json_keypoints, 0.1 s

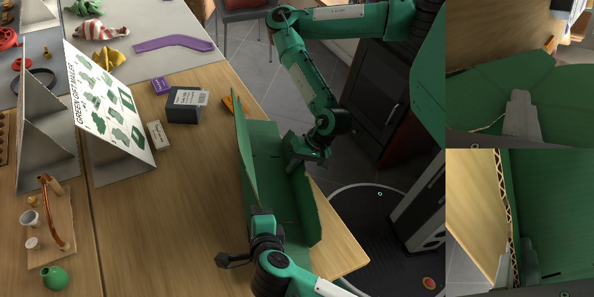R 474 -52 18, 40 -1 -92, 92 -3 40, 4. L 628 119 115, -7 -89 -45, -7 -45 89, 0. Base. Camera 740 477 798, -7 -64 -77, -99 15 -3
{"right": {"points": [426.7, -50.2, 128.3, 463.4, -51.5, 13.4, 485.1, -52.3, 22.8]}, "left": {"points": [636.1, 225.9, 169.4, 627.4, 114.6, 124.2, 628.7, 123.6, 106.3]}, "base": [0.0, 0.0, 0.000]}

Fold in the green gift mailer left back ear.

{"right": {"points": [402.9, -45.6, 114.7, 465.7, -48.0, 12.0, 482.1, -48.2, 24.0]}, "left": {"points": [619.7, 212.7, 148.2, 611.2, 104.1, 96.7, 612.1, 114.4, 79.0]}}
